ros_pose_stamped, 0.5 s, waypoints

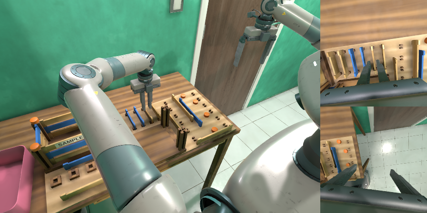R 506 -499 264, 0 0 -100, -37 -93 0, 128. L 668 -11 81, 0 0 -100, -9 -100 0, 22. Camera 61 303 713, 62 -40 -68, -54 -84 1
right_pose: {position: {x: 0.5062, y: -0.4993, z: 0.2642}, orientation: {x: -0.982, y: 0.186, z: 0.001, w: 0.001}}
right_gripper: {position: 0.1280}
left_pose: {position: {x: 0.6682, y: -0.0108, z: 0.0808}, orientation: {x: -0.999, y: 0.043, z: -0.001, w: 0.002}}
left_gripper: {position: 0.0216}

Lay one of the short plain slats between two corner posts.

right_pose: {position: {x: 0.5065, y: -0.4993, z: 0.2641}, orientation: {x: -0.982, y: 0.186, z: 0.001, w: 0.000}}
left_pose: {position: {x: 0.6697, y: -0.0114, z: 0.0331}, orientation: {x: -0.999, y: 0.043, z: -0.001, w: 0.002}}
